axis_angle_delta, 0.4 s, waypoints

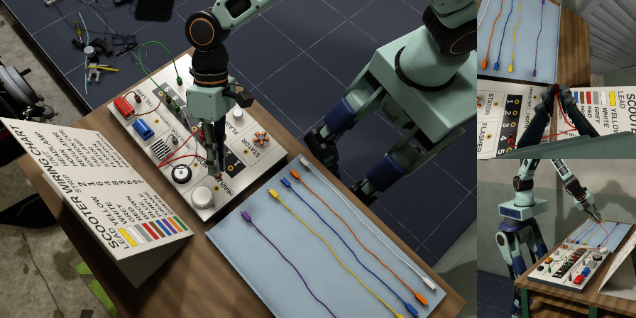R 612 -18 226, 27 52 -81, 72 44 53, 13. Base. Camera 729 269 945, -21 -35 -91, -87 50 1

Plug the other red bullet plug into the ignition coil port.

position: 1.8 -12.4 0.3; rotation: -0.59 -0.61 0.53 25.5; gripper: 0.0
base: 0.0 0.0 0.0
